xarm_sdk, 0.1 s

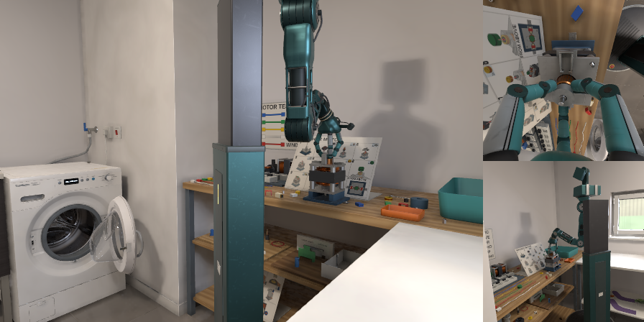R 340 242 197, 12 12 -99, -99 -6 -12, 35, tips 0 -22 151, 19 11 150, -29 17 153. Base. Camera -331 -888 296, 25 96 -10, 97 -25 0
arm.set_servo_cartesian([339.9, 241.7, 196.8, -172.9, 6.2, -85.7])
arm.set_gripper_position(203)
arm.move_thumb(0.0, -22.0, 151.3)
arm.move_index(19.5, 11.3, 150.3)
arm.move_middle(-29.0, 16.7, 153.1)
base.move(0.0, 0.0, 0.0)

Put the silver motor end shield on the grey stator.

arm.set_servo_cartesian([339.1, 242.6, 196.3, -172.8, 6.2, -85.7])
arm.set_gripper_position(293)
arm.move_thumb(0.0, -36.0, 151.3)
arm.move_index(30.5, 17.3, 151.3)
arm.move_middle(-36.0, 20.7, 152.1)
